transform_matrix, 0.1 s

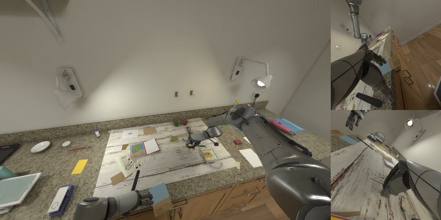R 648 -324 932, 7 32 -94, 21 92 33, 0, tips 19 46 122, 20 58 123, 7 48 70, -11 45 61. L 358 57 949, 7 -23 -97, -25 94 -24, 104, tips 9 10 133, 25 -112 135, 7 -113 135, -11 -43 72. Camera 144 -20 1625, 82 -19 -53, -22 -98 0
right matrix: -0.975 0.212 0.067 0.648 0.223 0.920 0.321 -0.324 0.006 0.328 -0.945 0.932; gripper: 0.000; thumb: 0.019 0.046 0.122; index: 0.020 0.058 0.123; middle: 0.007 0.048 0.070; ring: -0.011 0.045 0.061
left matrix: -0.965 -0.253 0.065 0.358 -0.261 0.937 -0.230 0.057 -0.003 -0.239 -0.971 0.949; gripper: 0.104; thumb: 0.009 0.010 0.133; index: 0.025 -0.112 0.135; middle: 0.007 -0.113 0.135; ring: -0.011 -0.043 0.072

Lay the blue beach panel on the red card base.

right matrix: -0.975 0.212 0.067 0.648 0.223 0.920 0.323 -0.324 0.007 0.329 -0.944 0.932; thumb: 0.019 0.049 0.120; index: 0.021 0.055 0.121
left matrix: -0.962 -0.263 0.069 0.358 -0.272 0.933 -0.235 0.056 -0.002 -0.245 -0.969 0.949; gripper: 0.103; thumb: 0.009 0.008 0.133; index: 0.025 -0.108 0.135; middle: 0.007 -0.110 0.135
